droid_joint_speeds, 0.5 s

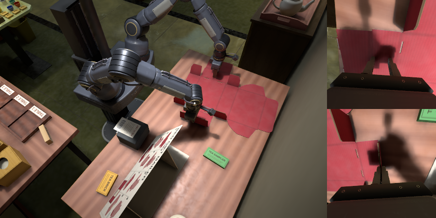R joints -6 51 5 87 -24 47 26, 526 -97 55, 0 11 -99, 1 -99 -11, 2. L joints 1 49 -13 88 -15 41 2, 523 278 15, 0 0 -100, 1 -100 0, 38. Torso joints 498. Base. Camera 688 -624 955, -30 47 -83, 89 44 -7

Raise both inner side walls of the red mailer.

[0.00, 0.00, 0.00, 0.01, 0.00, 0.00, 0.00, 1.00, 0.42, -0.23, 0.20, -0.13, 0.16, 0.24, -0.47, 0.65, 0.001, 0.000, 0.000, 0.000]
